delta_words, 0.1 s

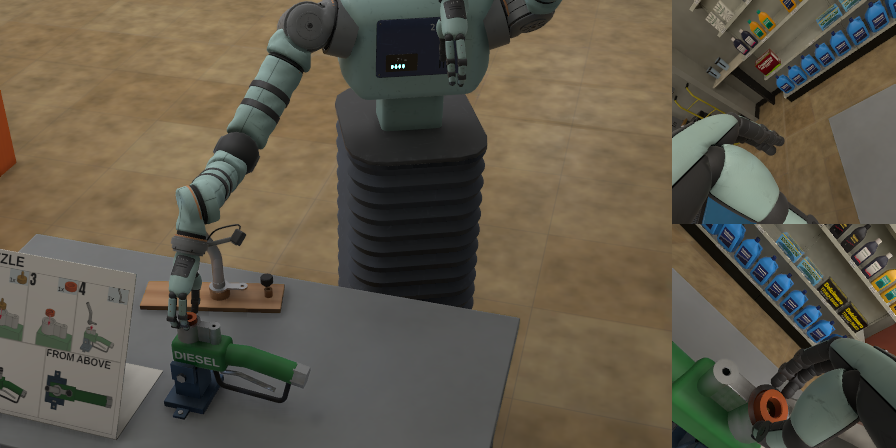R -278 1075 1351, 0 100 0, -35 0 -94, 32, tips 13 16 104, 20 62 105, 5 61 104. L 186 679 1529, 0 100 0, -11 0 99, 81, tips 13 10 103, 18 -89 104, 3 -90 105. Base. Camera 1262, -1 55 84, 100 1 0

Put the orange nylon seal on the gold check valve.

R right 0 tipaway 0 open 1t500500500i500499500m500504501 L right 0 B500500500
